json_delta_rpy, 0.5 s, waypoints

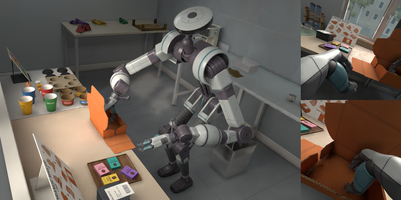R 682 -39 774, 3 11 -99, 100 0 3, 56, tips 21 20 153, 29 97 155, 6 96 155. L 564 246 767, 40 -71 -58, -90 -42 -11, 49, tips 21 -23 153, 30 -92 154, 6 -93 155. Base. Camera 1297 1310 1784, -50 -72 -48, -85 52 11

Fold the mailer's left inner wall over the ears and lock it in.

{"right": {"position": {"x": -1.1, "y": -0.2, "z": -20.8}, "rotation": {"roll": 0.1, "pitch": -0.8, "yaw": 0.0}, "grip": 0.59, "thumb": {"thumb_x": 1.7, "thumb_y": -11.5, "thumb_z": 0.8}, "middle": {"middle_x": -0.4, "middle_y": 4.1, "middle_z": 1.7}}, "left": {"position": {"x": -2.2, "y": 5.3, "z": -10.3}, "rotation": {"roll": -1.2, "pitch": -0.3, "yaw": 1.6}, "thumb": {"thumb_x": 0.0, "thumb_y": 0.1, "thumb_z": 0.0}, "index": {"index_x": 0.2, "index_y": 0.5, "index_z": 0.0}, "middle": {"middle_x": 0.4, "middle_y": -0.4, "middle_z": -0.7}}, "base": {"forward": 0.1, "left": 0.0, "turn_left": 0.0}}
